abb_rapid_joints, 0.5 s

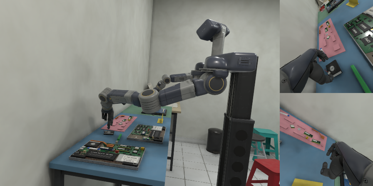R joints 96 96 -98 109 74 -48 33, 432 -428 152, 0 0 -100, 98 -19 0, 14, tips 17 27 106, 18 67 108, 6 44 74, -10 40 66, -22 39 59. L joints 9 72 -70 36 95 -65 -60, 634 11 55, 0 0 -100, -22 98 0, 57, tips 15 -11 124, 23 -83 126, 6 -83 126, -10 -40 66, -22 -39 60. Torso joints 604. Base. Camera 261 1132 404, 17 -98 -11, -98 -18 7
T_ROB_R: MoveAbsJ [95.6,96.1,-97.5,109.1,74.0,-48.1,32.8], vmax, fine, tool0;
T_ROB_R: g_MoveTo 13.8;
T_ROB_R: Set_thumb [17.5,26.5,106.4];
T_ROB_R: Set_index [17.8,66.8,108.3];
T_ROB_R: Set_middle [6.2,43.9,74.0];
T_ROB_R: Set_ring [-10.1,40.1,66.0];
T_ROB_R: Set_little [-21.6,38.8,59.2];
T_ROB_L: MoveAbsJ [8.5,71.6,-70.2,36.2,95.1,-64.8,-60.4], vmax, fine, tool0;
T_ROB_L: g_MoveTo 56.7;
T_ROB_L: Set_thumb [14.7,-11.3,124.3];
T_ROB_L: Set_index [23.5,-82.7,125.6];
T_ROB_L: Set_middle [6.0,-83.3,125.5];
T_ROB_L: Set_ring [-9.5,-39.9,66.1];
T_ROB_L: Set_little [-21.6,-39.1,59.6];
Set_torso [604.2];
Set_base [0.0,0.0,0.0];

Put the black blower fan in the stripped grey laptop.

T_ROB_R: MoveAbsJ [95.5,96.1,-97.5,109.1,74.0,-48.1,32.8], vmax, fine, tool0;
T_ROB_R: g_MoveTo 14.2;
T_ROB_R: Set_thumb [17.5,26.1,106.7];
T_ROB_R: Set_middle [6.2,43.9,74.1];
T_ROB_R: Set_little [-21.4,38.8,59.3];
T_ROB_L: MoveAbsJ [7.5,69.8,-69.0,33.3,95.5,-63.7,-64.3], vmax, fine, tool0;
T_ROB_L: g_MoveTo 56.3;
T_ROB_L: Set_thumb [14.8,-11.0,124.3];
T_ROB_L: Set_index [23.4,-82.5,125.6];
T_ROB_L: Set_middle [6.0,-83.2,125.6];
T_ROB_L: Set_ring [-9.5,-40.0,65.5];
T_ROB_L: Set_little [-21.3,-39.0,59.0];
Set_base [-0.1,0.0,0.0];
